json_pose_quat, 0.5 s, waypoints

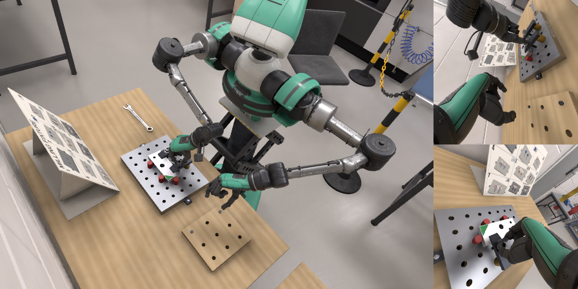R 431 47 92, -3 -1 -100, 60 -80 -1, 4, tips 14 33 124, 16 59 125, 7 45 62, -10 43 56, -22 42 50. L 451 278 150, 57 2 -82, -35 91 -22, 32, tips 15 -14 124, 15 -79 125, 6 -44 74, -10 -40 66, -21 -39 60. Base. Camera 850 564 970, -51 -43 -75, -75 64 14
{"right": {"position": [0.431, 0.047, 0.092], "rotation": [0.001, -0.948, -0.319, 0.018], "gripper": 0.004, "thumb": [0.014, 0.033, 0.124], "index": [0.016, 0.059, 0.125], "middle": [0.007, 0.045, 0.062], "ring": [-0.010, 0.043, 0.056], "little": [-0.022, 0.042, 0.050]}, "left": {"position": [0.451, 0.278, 0.150], "rotation": [0.294, -0.206, 0.932, -0.054], "gripper": 0.032, "thumb": [0.015, -0.014, 0.124], "index": [0.015, -0.079, 0.125], "middle": [0.006, -0.044, 0.074], "ring": [-0.010, -0.040, 0.066], "little": [-0.021, -0.039, 0.060]}, "base": [0.000, 0.000, 0.000]}

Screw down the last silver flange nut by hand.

{"right": {"position": [0.431, 0.048, 0.092], "rotation": [-0.003, -0.962, -0.274, 0.018], "gripper": 0.000, "thumb": [0.019, 0.049, 0.119], "index": [0.018, 0.047, 0.120], "middle": [0.007, 0.044, 0.063], "little": [-0.021, 0.041, 0.051]}, "left": {"position": [0.452, 0.278, 0.150], "rotation": [0.294, -0.205, 0.932, -0.054], "thumb": [0.015, -0.015, 0.124]}}
